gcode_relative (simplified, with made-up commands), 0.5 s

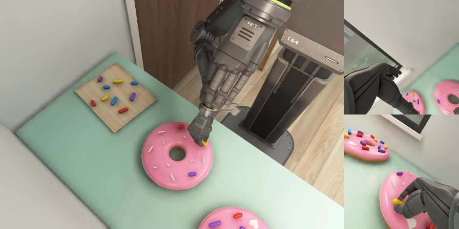R 441 -123 866, 1 19 -98, 100 -2 1, 3, tips 13 27 104, 14 48 105, 6 38 53, -9 35 47, -18 35 43. L 515 -90 1325, 0 0 -100, -100 0 0, 81, tips 13 10 103, 18 -89 104, 3 -90 105, -11 -90 102, -24 -88 86. Base. Camera 783 14 1683, -38 -31 -87, -63 77 1

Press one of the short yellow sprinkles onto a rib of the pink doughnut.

T1 G91 G1 X-0.4 Y0.4 Z-9.3 A0.0 B0.0 C0.0 S0.2
T1 M100 (thumb) 1.7 8.1 -4.4
T1 M100 (index) 1.6 -6.9 -4.5
T1 M100 (ring) 0.3 1.0 -1.1
T2 G91 G1 X-0.4 Y0.1 Z0.1
